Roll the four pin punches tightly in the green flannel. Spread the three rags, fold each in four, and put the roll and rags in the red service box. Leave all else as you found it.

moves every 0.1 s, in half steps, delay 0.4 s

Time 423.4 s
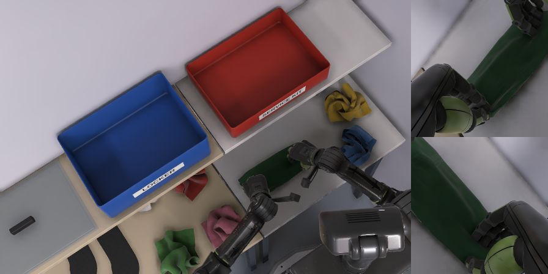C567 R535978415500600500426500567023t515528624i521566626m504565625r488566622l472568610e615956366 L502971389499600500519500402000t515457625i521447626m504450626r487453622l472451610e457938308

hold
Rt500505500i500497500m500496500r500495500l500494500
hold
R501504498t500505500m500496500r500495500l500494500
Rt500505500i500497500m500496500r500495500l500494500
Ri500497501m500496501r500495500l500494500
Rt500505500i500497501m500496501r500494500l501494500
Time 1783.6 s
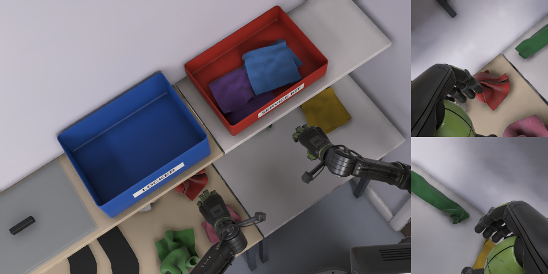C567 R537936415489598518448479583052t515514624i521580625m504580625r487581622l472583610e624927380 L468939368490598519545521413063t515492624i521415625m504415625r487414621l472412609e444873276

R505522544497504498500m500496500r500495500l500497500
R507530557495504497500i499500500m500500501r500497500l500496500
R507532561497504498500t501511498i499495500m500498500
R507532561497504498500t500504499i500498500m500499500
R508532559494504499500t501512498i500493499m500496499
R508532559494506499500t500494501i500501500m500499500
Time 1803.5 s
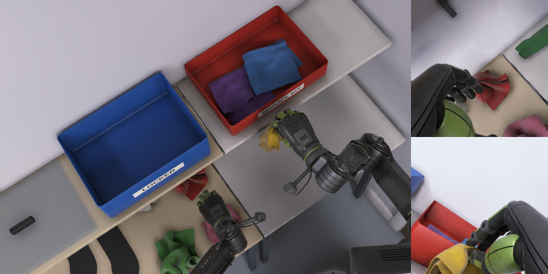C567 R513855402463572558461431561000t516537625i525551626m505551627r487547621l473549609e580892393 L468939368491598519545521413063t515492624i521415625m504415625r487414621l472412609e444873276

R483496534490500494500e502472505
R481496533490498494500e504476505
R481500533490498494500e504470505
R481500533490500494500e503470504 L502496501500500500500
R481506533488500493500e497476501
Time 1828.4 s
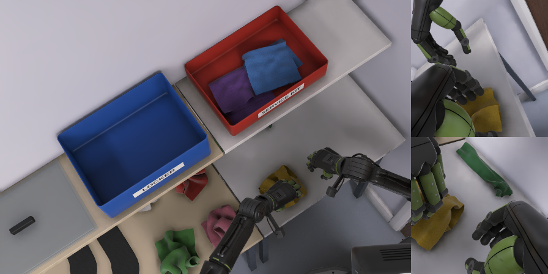C567 R549960401493600497428497569027t515526624i521567625m504568625r488568622l472570609e640935364 L524965380514598510422517440054t515488624i521419625m504419625r487418621l472416609e462909297

R494504490 L485490485499496502500i500505500m500505500r500505500
R490506485501502498500 L478484478499494502500t500496500i500505500m500505500r500505500l500504500
R486508481 L470480472498494503500t500496500i500505500m500505500r500505500l500501500
R484510480501504498500 L467480468498492503500t500496500
R483514481499504497500 L467482468499492502500t500493499i500503500
R481518480499504497500 L466486470498492503500t500499500i500501500
R480520478501504498500 L466488470496490503500
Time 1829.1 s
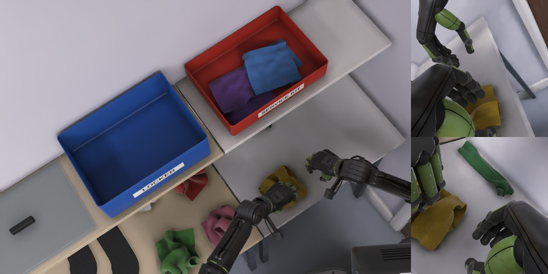C567 R548961399494600498428497570027t515526624i521568625m504568625r487569622l472571609e638936363 L521964377513599510423516438042t515482625i521425625m504425625r487424621l472426610e459908294

R481522476501504498500 L467490468496490503500t500502500e482480467
R480524475499504497500 L469492469498490503500
R481520480 L475494475498492503500
R487516486501502498500 L480496482497494501500
R495506493 L491496491
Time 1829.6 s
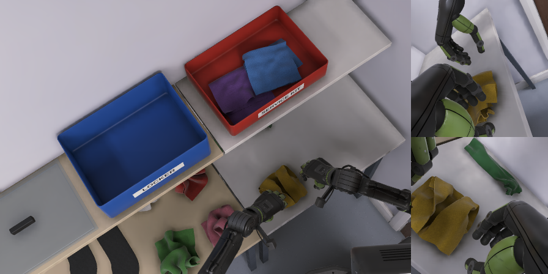C567 R543965394496600498431499572027t515526624i521568625m504568625r487569622l472571609e633939359 L512959369509599509428513432034t515477624i521429625m504428625r487428621l472426610e453903284

hold
R501498498
hold
L501498498
hold
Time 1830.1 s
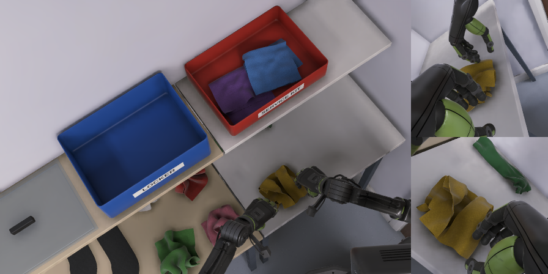C567 R539970390497600498433500574027t515526624i521568625m504568625r487569622l472571609e629942356 L505958363508599508433511427034t515478624i521429625m504428625r487428621l472426610e450900277

R501500498
R501504498502500501500
R501508498503500502500
R503508499505500503500
R503508499505500503500
R502510497504500505500
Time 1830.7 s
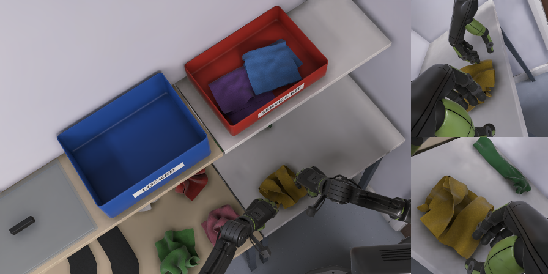C567 R538971389497600498433499574027t515526624i521568625m504568625r487569622l472571609e628942356 L506958363507599508433511427034t515478624i521429625m504428625r487428621l472426610e450900277

R501510498504500505500
R503510499505500503500
R503510499507500504500
R501510498
R501508498505500503500
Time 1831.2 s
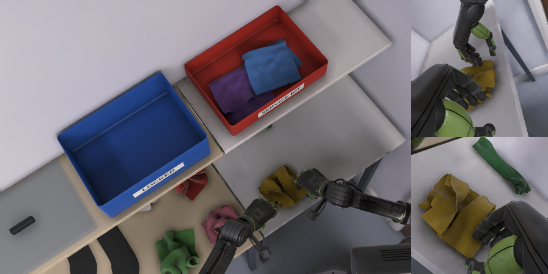C567 R538974389494600502433494574027t515526624i521568625m504568625r487569622l472571609e631943353 L506958363507599508433511427034t515478624i521429625m504428625r487428621l472426610e450900277

R501508498504500505500
R502508497504500505500
R501504498
R501502498
hold
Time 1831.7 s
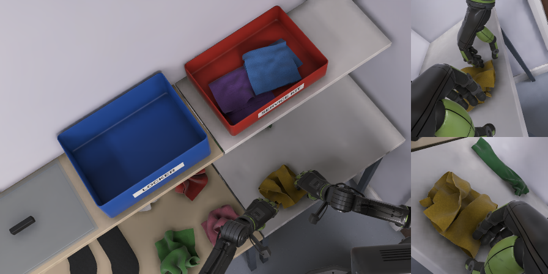C567 R538977389491599507433489573027t515526624i521568625m504568625r487569622l472571609e633943351 L506958363507599508433511427034t515478624i521429625m504428625r487428621l472426610e450900277

hold
hold
R501498498
Rt500499501
hold
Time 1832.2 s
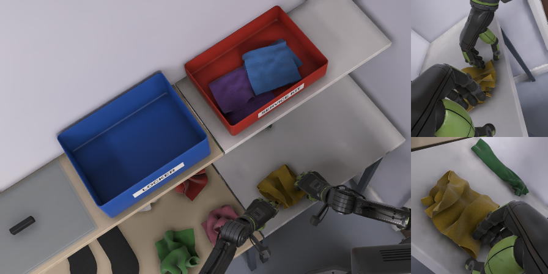C567 R538978389489599509433486573027t515526624i521568625m504568625r487569622l472571609e634943349 L506958363507599508433511427034t515478624i521429625m504428625r487428621l472426610e450900277

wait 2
Rt500506500i500495500m500495500r500495500l500495500
R502500501
Rt500506500i500495500m500495500r500495500l500495500
Rt500506500i500494500m500495500r500495500l500495500
Rt500505500i500494500m500495500r500495500l500495500
Rt500506500i500494500m500495500r500495500l500495500
R501498498t500506500i500494500m500495500r500495500l500495500
Rt500507499i500493499m500494499r500495500l500495500
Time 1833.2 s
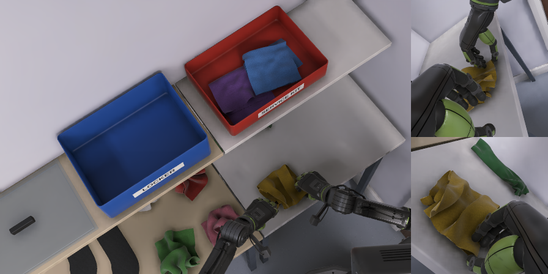C567 R538978389489599509433487573017t515531625i521564626m504563625r487564622l472567609e634943349 L506958363507599508433511427034t515478624i521429625m504428625r487428621l472426610e450900277

Rt500507499i500493499m500494499r500495500l500495500
Rt500508499i500493499m500494499r500494500l500495500
Rt500508499m500494499r500494500l500495500
Rt500503499i500493498m500494499r500494500l500495500
Ri500497499m500495500r500495500l500495500
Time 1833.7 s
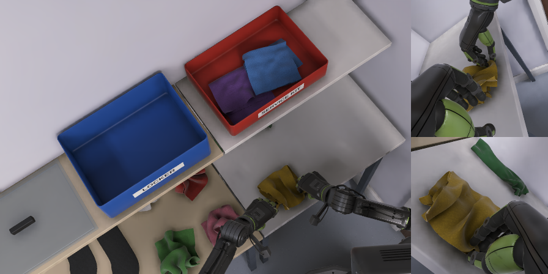C567 R538978389489599509433486573004t515537625i521556626m504557626r487557622l472559609e634943349 L506958363507599508433511427034t515478624i521429625m504428625r487428621l472426610e450900277

Rt501509497i499494498m501500500
Rt502521493i498489496m501498498
Rt504531486i498483493m501495496
Rt504533484i498481491
R500500500
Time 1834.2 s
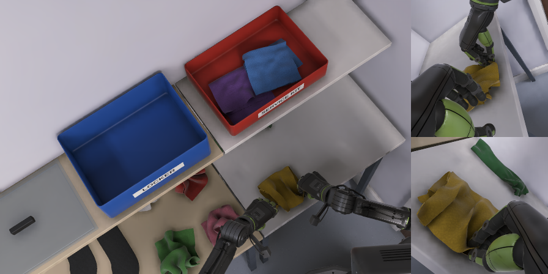C567 R538978389489599509433486573000t514539626i522553626m504550625r487549622l472552609e634943349 L506958363507599508433511427034t515478624i521429625m504428625r487428621l472426610e450900277

R499500502t504529485
R499502502i497481492
R499502502
R499500502
R499500502m500492496
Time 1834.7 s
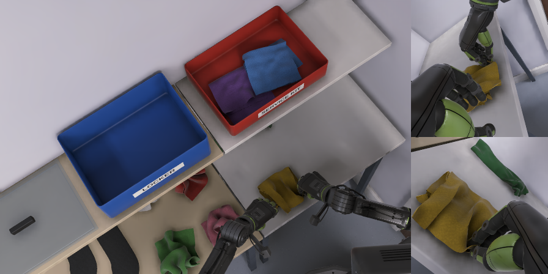C567 R538978389489599509433486573000t514544624i522553626m504551625r487547622l472549609e633943349 L506958363507599508433511427034t515478624i521429625m504428625r487428621l472426610e450900277

R499500502
R499500502
R499500502t506526487
hold
hold
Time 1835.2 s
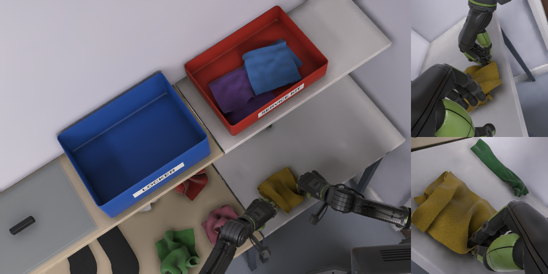C567 R538978390489599509433486573000t513546623i524552626m504552625r487547622l472549609e633943350 L506958363507599508433511427034t515478624i521429625m504428625r487428621l472426610e450900277

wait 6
R501492498
R501482498501502498500
R500472500
R499466502500502500500
R500464504500504500500
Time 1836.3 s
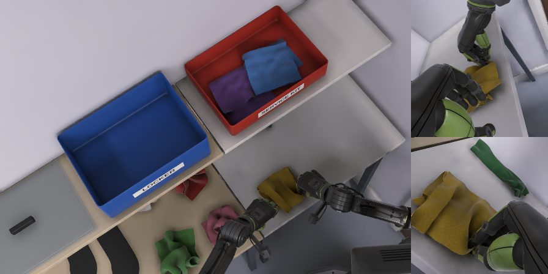C567 R537978391489599509433486573000t512547623i523551626m503552625r487547622l472549609e632943350 L506958363507599508433511427034t515478624i521429625m504428625r487428621l472426610e450900277

R499462506
R495464509498502499500
R493466512498504499500
R495466513
R495468513500502500500
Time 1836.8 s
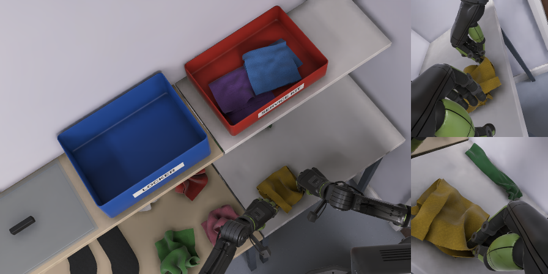C567 R537971391490599509435487575000t512547623i523551626m503552625r487547622l472549609e631943351 L506958363507599508433511427034t515478624i521429625m504428625r487428621l472426610e450900277

R494474510500502500500
R496480507
hold
R502496501
R502498501502502501500
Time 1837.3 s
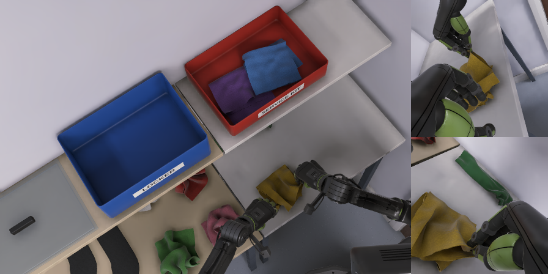C567 R535963394491599509436488576000t512547623i523551626m503552625r487547622l472549609e626942356 L506958363507599508433511427034t515478624i521429625m504428625r487428621l472426610e450900277

hold
R502498497500500500500
hold
R501498498
R500498500
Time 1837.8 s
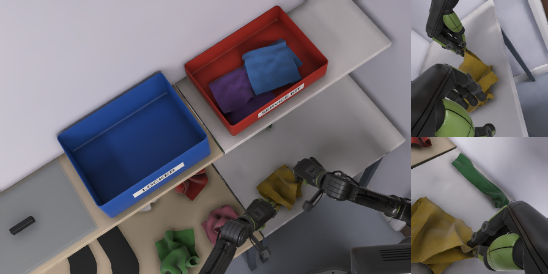C567 R535960396491599509437487577000t512547623i523551626m503552625r487547622l472549609e624942357 L506958363507599508433511427034t515478624i521429625m504428625r487428621l472426610e450900277

R496492507
R492486514500502500500
R487480523502504501500
R484476528502504501500
R482470531502506501500
R482472531500506500500
R482476531500506500500
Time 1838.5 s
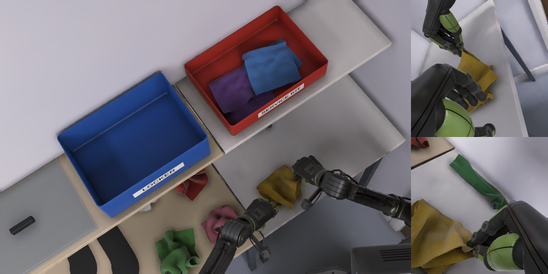C567 R533958398491599509438488577000t512547623i523551626m503552625r487547622l472549609e622942358 L506958363507599508433511427034t515478624i521429625m504428625r487428621l472426610e450900277

R481480533502506501500
R480484535502506501500
R479490537502506501500
R479496537502508501500
R479500537502508501500
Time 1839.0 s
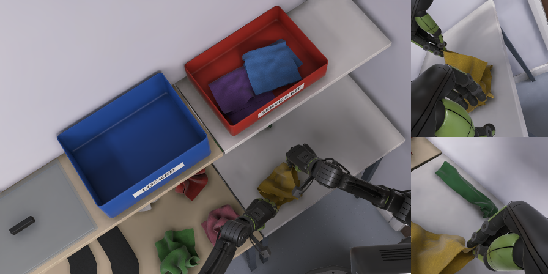C567 R528952406492599510442487580000t512547623i523551626m503552626r487547622l472549609e614940363 L506958363507599508433511427034t515478624i521429625m504428625r487428621l472426610e450900277

R479500537502508501500
R480502539502508501500
R479506537503508502500e477484517
R479510537503508502500e484480525
R482514536502508501500e485476526
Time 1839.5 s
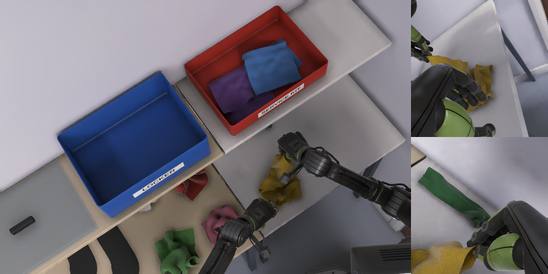C567 R522951417492599512447486584000t512547623i523551626m503552626r487547622l472549609e605937368 L506958363507599508433511427034t515478624i521429625m504428625r487428621l472426610e450900277

R482514536502508501500e481478522
R480516535502508501500e480478519
R481518530502506501500e481478522
R485512526502506501500e484482516
R492508518
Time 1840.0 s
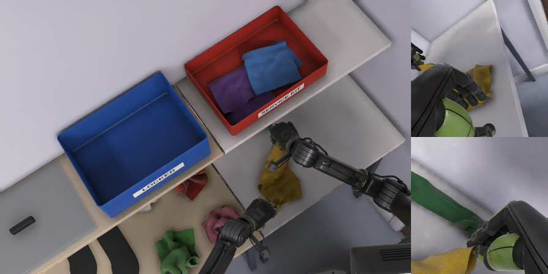C567 R516954428493599514454484587000t512547623i523551626m503552626r487547622l472549609e600932373 L505958363507599508433511427034t515478624i521429625m504428625r487428621l472426610e450900277

R496502507
hold
R503498499
hold
hold
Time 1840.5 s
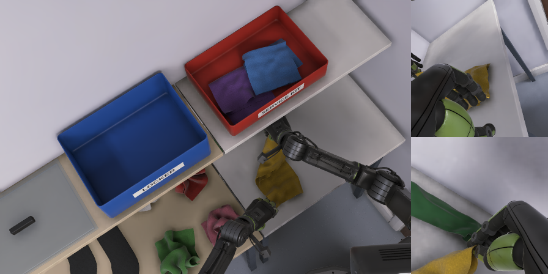C567 R511958436493599515459483590000t512547623i523551626m503552626r487547622l472549609e595927377 L505958363507599508433511427034t515478624i521429625m504428625r487428621l472426610e450900277

hold
R503498502499498502500 L511500509500502500500t500498500i500501500m500501500r500501500l500501500
R504500505499494502500 L522504519499504502500t501492499i500504499m500502499
R505504507499488502500 L532508529498506503500t500497500i500502500m500501500
R506504510499484502500 L540510536498508503500t500501500i500499500
R508504511498484503500 L542510540498510503500
R508504511498484503500 L542510540498510503500
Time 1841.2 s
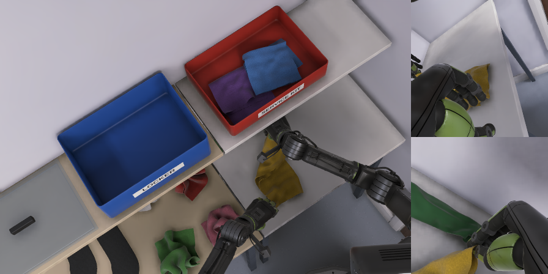C567 R511958436493599515458483589000t512547623i523551626m503552626r487547622l472549609e595927377 L506959364508599508432511427034t515478624i521429625m504429625r487428621l472426610e451901278

R507504508496484503500 L543512538498508503500
R505504507497484501500 L543512538498508503500
R505504507499486502500 L541512537498508503500
R503504506498488503500 L541514537498508503500
R503504506496490503500 L542516535498508503500
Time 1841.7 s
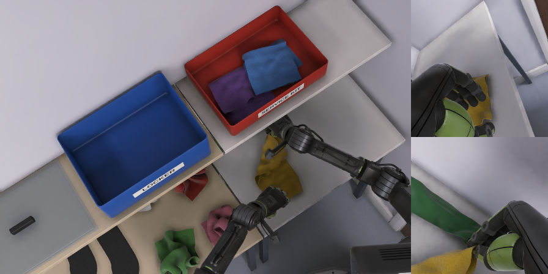C567 R512960439489599512447484583000t512547623i523551626m503552626r487547622l472549609e599926379 L516962374505600505426507433032t515476624i521429625m504429625r487429621l472426610e456904292

R503502506497492501500 L544514536499508502500e542502551
R503502506497492501500 L542514535499508502500
R502504505497490501500 L538514535498506503500
R501502503499492502500 L534514526498506503500
R502500501499494502500 L524508518
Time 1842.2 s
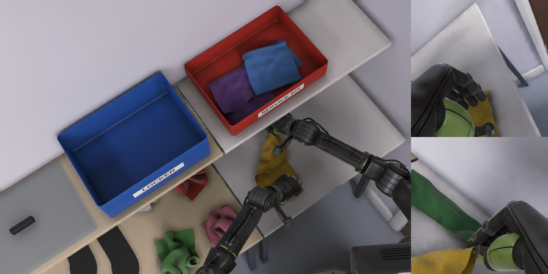C567 R513962441486599508437485576000t512547623i523551626m503552626r487547622l472549609e602924382 L527966384502600502421503439032t515477624i521429625m504429625r487429621l472426610e467907307

L512502507500502500500
hold
hold
R499498497 L499498497
hold
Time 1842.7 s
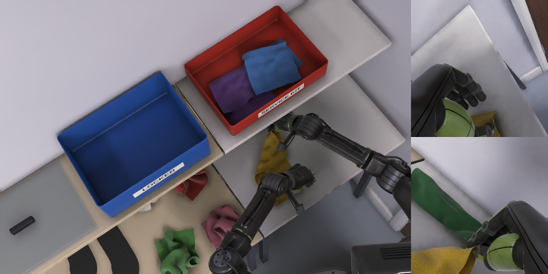C567 R513963443485599505431486571000t512547623i523551626m503552626r487547622l472549609e602922383 L537970393500600500418500443033t515477624i521429625m504429625r487429621l472426610e478908318

L500502500
L499506502500502500500
L499508502
L497508501502502501500
L497508501502502501500
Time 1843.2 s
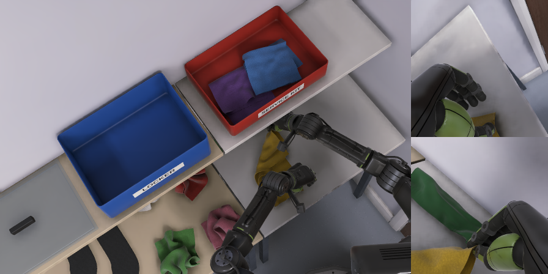C567 R513964443485599505431486571000t512547623i523551626m503552626r487547622l472549609e602922383 L537971393500600500417500444033t515477624i521429625m504429625r487429621l472426610e478908318

L497508501499504502500
L499508502
L499506502500502500500
L499506502
L497508501500502500500
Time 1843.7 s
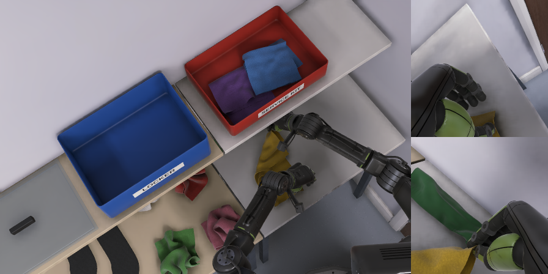C567 R513964443485599505431486571000t512547623i523551626m503552626r487547622l472549609e602922383 L536973394500600500416500445033t515477624i521429625m504429625r487429621l472426610e480909319

L499508502
L500504500502502501500
hold
L499496497500500500500
hold
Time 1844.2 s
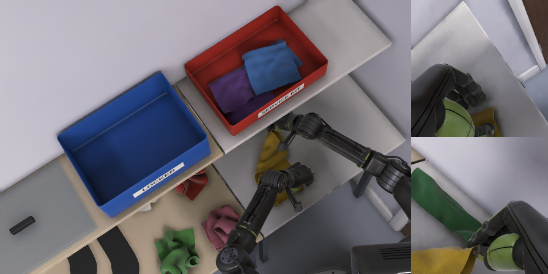C567 R513964443485599505431486571000t512547623i523551626m503552626r487547622l472549609e602922383 L536976396499600499415499447033t515477624i521429625m504429625r487429621l472426610e482910320

hold
hold
L501500498
L501502498
L500502496
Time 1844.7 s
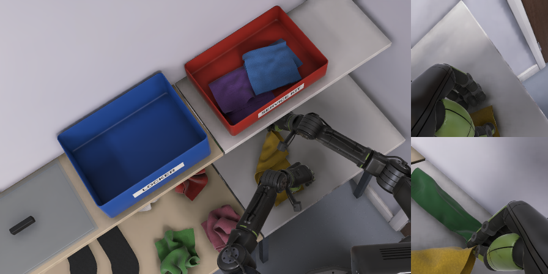C567 R513964443485599505431486571000t512547623i523551626m503552626r487547622l472549609e602922383 L536977396499600499415499448033t515477624i521429625m504429625r487429621l472426610e483910320

L500502496
L499502497
L499502497
L499502497
Lt500500501
hold
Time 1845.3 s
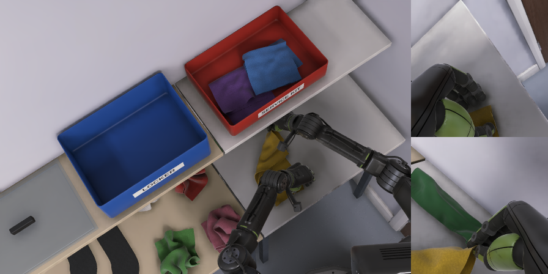C567 R513964443485599505431486571000t512547623i523551626m503552626r487547622l472549609e602922383 L536978396499600499415499448033t515477624i521429625m504429625r487429621l472426610e483911320

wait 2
Lt500495500i500503500m500504500r500503500l500503500
L497504496t500494500i500504500m500505500r500504500l500505500
L496502495t500494499i500504500m500505500r500504500
L495502493t500494499i500504500m500505500r500504500l500506500
L495502493t500495500i500504500m500505500r500504500l500506500
L494502494i500504500m500505500r500504500l501506500
L494502494t500497500i500504500m500505500r500504500l501506500
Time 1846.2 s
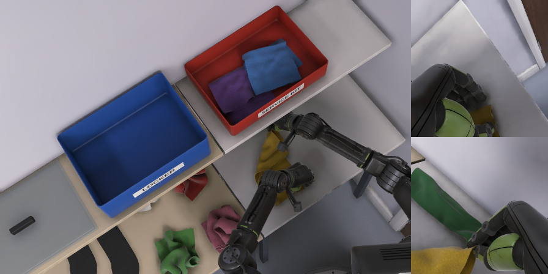C567 R513963443485599505431486571000t512547623i523551626m503552626r487547622l472549609e602922383 L536978396499600499415499448028t515475625i521432625m504433625r487431621l472429610e483911320

L495502493t500495500i500504500m500505500r500504500l500506500
L495502493i500504500m500505500r500504500l500506500
Lt500496500i500505500m500505500r500504500l500506500
L496502495t500495500i500505500m500506500r500504500l500506500
L496502495t500495500i500505500m500506500r500504500l500506500
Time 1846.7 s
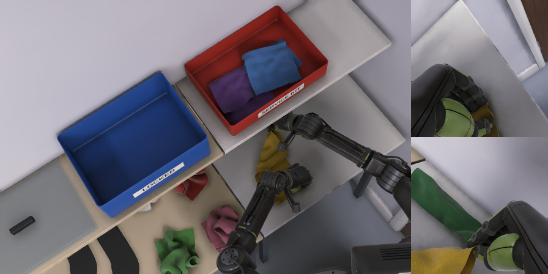C567 R513963443485599505431486571000t512547623i523551626m503552626r487547622l472549609e602922383 L535978395499600500415499448015t515468625i521437625m504440625r487437621l473438610e482911319

Lt500494500i500506500m500506500r500504500l500506499
Lt500498499i500506500m500507499r500505500
L496504495i500507499r500505500
Li500508498r500505500
Lt501485496m500504497r500506500
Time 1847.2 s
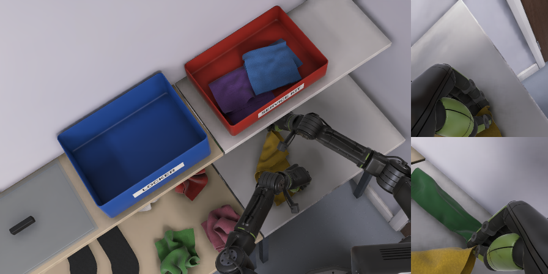C567 R513963443485599505431486571000t512547623i523551626m503552626r487547622l472549609e602922383 L534977395499600500415499448005t515464625i521443626m504446626r487443621l472447610e481911319

Lt502474491i499511495m501506496
L498502495t504464485i498516493m501509495
Lt504465484i497517492
hold
hold
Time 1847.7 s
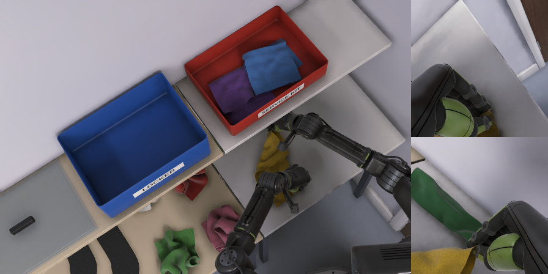C567 R513964443485599505431486571000t512547623i523551626m503552626r487547622l472549609e602922383 L534977395499600500415499448002t515466625i522449626m504451626r487449622l472451609e481911319

Li495517492
hold
hold
hold
hold
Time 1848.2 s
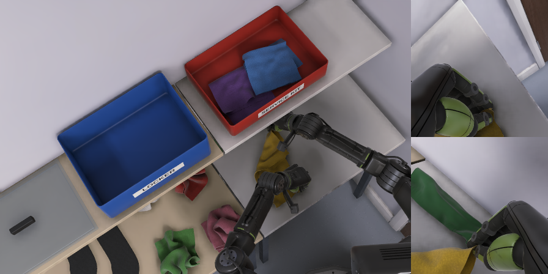C567 R513964443485599505431486571000t512547623i523551626m503552626r487547622l472549609e602922383 L534977395499600500415499448000t517462625i526448626m503450626r487453622l472451609e481911318

R499496497 L498494495
R497494496 L497482494501498498500
R493490496503500499500 L495468493502494497500
R491488495 L494458490502494497500
R491484492503500502500 L493454484502494497500
R489482491 L488458480502492497500
R486480492503502504500 L485462478501492498500
R483478490504502505500 L484464475501494498500
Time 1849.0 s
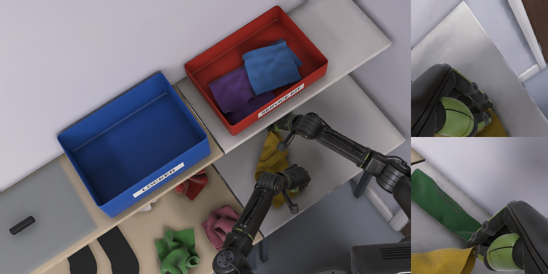C567 R513963443485599505431486571000t512547623i523551626m503552626r487547622l472549609e602922383 L533975394500600500415500447000t517462625i525448626m503450626r487453621l472451609e479910317

R484478488505502503500 L483464472502494497500
R484476488505502503500 L482466471504494497500
R482476488504502505500 L482466471504494497500
R483478490504502505500 L484468471502492497500e471484474
R486480492505502503500 L488474477
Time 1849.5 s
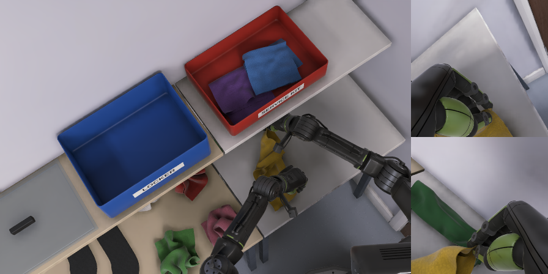C567 R509959442482598508432482571000t512547623i523551626m503552626r487547622l472549609e600922383 L530963389502600502419503441000t517462625i525448626m503450626r487453621l472451609e470906312

R492484493503502502500 L491480483501496498500
R496492495
L500496496498500499500
hold
hold
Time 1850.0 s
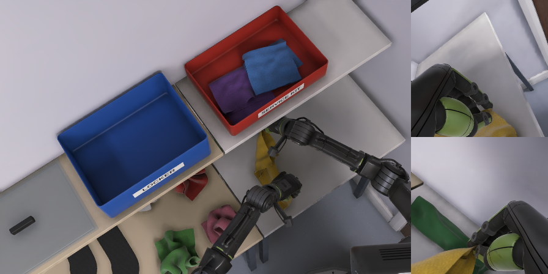C567 R504954440480597512434477572000t512547623i523551626m503552626r487547622l472549609e598923382 L526956383505600505423507436000t516462625i525448626m503449627r487453621l472451609e462903304

hold
L502498497
hold
hold
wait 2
R498490495496500507500 L498492492500498500500
